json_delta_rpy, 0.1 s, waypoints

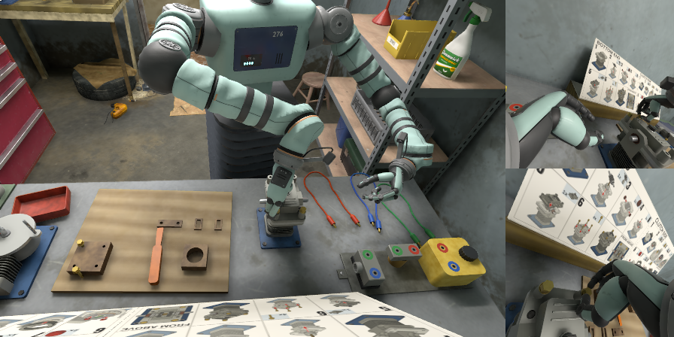R 545 -105 159, 0 0 -100, 69 -72 0, 6, tips 15 26 90, 15 52 92, 6 37 58. L 542 136 156, -20 -95 -26, -98 21 0, 12, tips 13 -22 104, 13 -56 105, 5 -37 62. Base. Camera 871 -292 678, -65 24 -72, 29 96 6

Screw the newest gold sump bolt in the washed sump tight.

{"right": {"position": {"x": 1.3, "y": -0.1, "z": 0.6}, "rotation": {"roll": 0.4, "pitch": 0.1, "yaw": 23.0}, "grip": 0.09, "thumb": {"thumb_x": 0.1, "thumb_y": -0.5, "thumb_z": 0.1}, "index": {"index_x": -0.5, "index_y": 2.1, "index_z": -0.6}, "middle": {"middle_x": -0.5, "middle_y": -0.1, "middle_z": 4.0}}, "left": {"position": {"x": -0.2, "y": -0.2, "z": 0.1}, "thumb": {"thumb_x": 0.1, "thumb_y": -0.1, "thumb_z": 0.2}, "index": {"index_x": -0.4, "index_y": 0.4, "index_z": -0.2}, "middle": {"middle_x": -0.1, "middle_y": -0.1, "middle_z": 0.2}}, "base": {"forward": -0.1, "left": 0.3, "turn_left": 0.0}}
